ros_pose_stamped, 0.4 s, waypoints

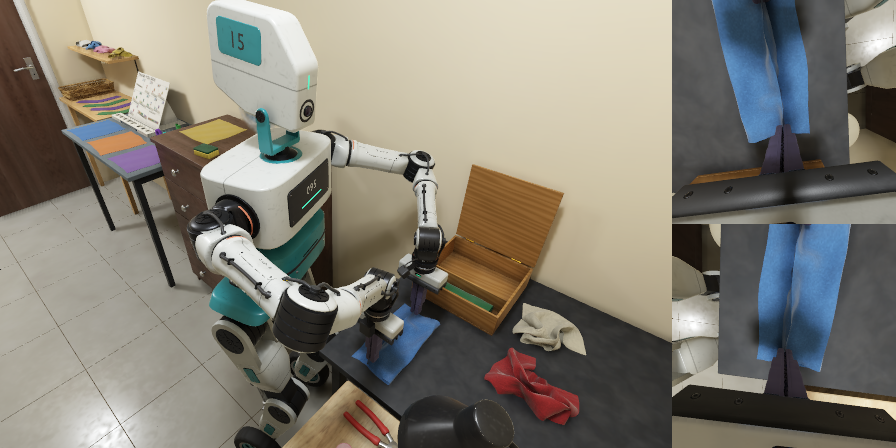R 369 -106 29, -1 0 -100, 95 -30 0, 2. L 430 99 30, 0 0 -100, -95 30 0, 2. Base. Camera 543 -703 883, -35 74 -58, 91 42 0
right_pose: {position: {x: 0.3686, y: -0.1057, z: 0.0293}, orientation: {x: -0.806, y: -0.591, z: 0.003, w: 0.001}}
right_gripper: {position: 0.0020}
left_pose: {position: {x: 0.4297, y: 0.0987, z: 0.0303}, orientation: {x: 0.592, y: -0.806, z: 0.000, w: 0.000}}
left_gripper: {position: 0.0020}
base: {forward: 0.0000, left: 0.0000, turn_left: 0.000}

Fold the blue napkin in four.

right_pose: {position: {x: 0.3652, y: -0.1054, z: 0.0221}, orientation: {x: -0.806, y: -0.592, z: 0.003, w: 0.000}}
right_gripper: {position: 0.0000}
left_pose: {position: {x: 0.4272, y: 0.0993, z: 0.0233}, orientation: {x: 0.592, y: -0.806, z: 0.000, w: 0.001}}
left_gripper: {position: 0.0000}
base: {forward: 0.0000, left: -0.0001, turn_left: 0.000}
